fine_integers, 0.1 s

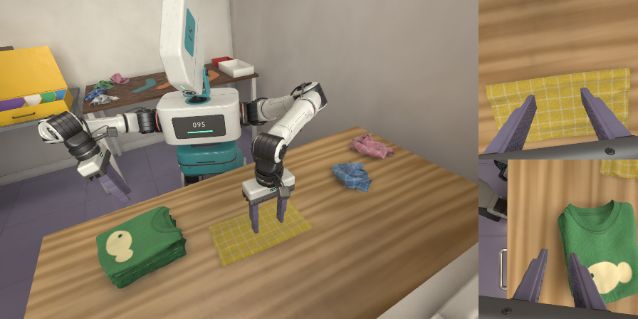R 427 -221 947, 0 26 -97, 96 28 8, 34. L 538 219 901, 0 0 -100, 37 -93 0, 71. Base. Camera 977 150 1450, -81 0 -59, 4 100 -6
42691,-22114,94656,-17723,-23846,-3187,3402,53769,21866,90058,30830,5977,-1,7145,0,0,0

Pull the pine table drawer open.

42523,-22360,94605,-17701,-23829,-3271,3402,53767,21860,90061,30827,5976,-1,7145,0,4,-1
